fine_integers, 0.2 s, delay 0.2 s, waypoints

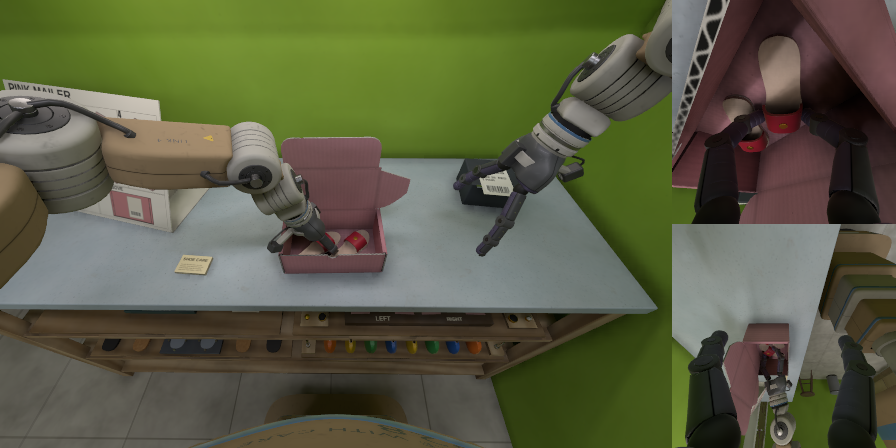R 414 -236 184, 1 35 -94, -100 4 0, 126, tips 0 -75 146, 0 74 147. L 473 31 20, 25 -25 -93, 72 70 0, 39, tips 0 27 146, 0 -28 146. Base. Head 0 50. Camera 100 -2 532, 64 0 -77, 0 -100 0
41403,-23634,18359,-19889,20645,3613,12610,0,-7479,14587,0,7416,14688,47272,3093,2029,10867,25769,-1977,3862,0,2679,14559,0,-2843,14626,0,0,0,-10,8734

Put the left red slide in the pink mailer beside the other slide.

41420,-23662,18347,-19931,20599,3486,12610,0,-7483,14521,0,7430,14684,47269,3169,1897,10858,25803,-1970,4247,0,2996,14567,0,-3083,14641,3,-5,0,-14,8733
